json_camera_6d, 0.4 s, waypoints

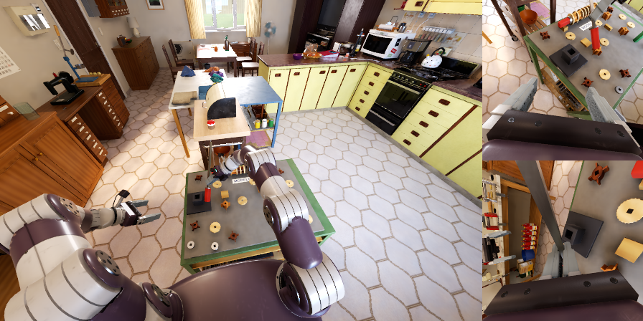R -173 115 867, -72 58 39, 53 9 84, 9. L -408 221 727, 44 10 89, 78 44 -44, 94. Base. Camera 878, 0 -71 -71
{"right": {"position": [-0.173, 0.115, 0.867], "rotation": [-0.451, -0.811, 0.373, 0.531, 0.093, 0.843], "gripper": 0.009}, "left": {"position": [-0.408, 0.221, 0.727], "rotation": [0.438, -0.891, -0.121, 0.782, 0.444, -0.437], "gripper": 0.094}, "base": [0.000, 0.000, 0.000]}

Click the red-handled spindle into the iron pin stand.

{"right": {"position": [-0.211, 0.120, 0.854], "rotation": [-0.618, -0.769, -0.162, 0.184, -0.342, 0.921], "gripper": 0.000}, "left": {"position": [-0.408, 0.221, 0.727], "rotation": [0.438, -0.891, -0.121, 0.782, 0.444, -0.436], "gripper": 0.094}, "base": [0.000, 0.000, 0.000]}
